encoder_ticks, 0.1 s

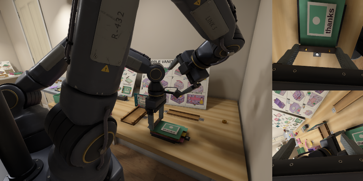R joints 6 11 -23 102 41 65 -20, 458 -276 223, 39 66 -64, -32 -56 -77, 110. L joints -44 67 11 70 -26 62 -24, 394 -210 42, -1 1 -100, -100 1 1, 89. Torso joints 465. Base. Camera -58 -430 369, 77 54 -33, 55 -83 -7
2120,2168,1784,3208,2517,2786,1819,110,1543,2814,2172,2846,1753,2756,1772,89,465,0,0,2048

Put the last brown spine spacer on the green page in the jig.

2120,2168,1784,3207,2517,2787,1819,110,1545,2812,2171,2861,1750,2740,1775,83,465,0,0,2048
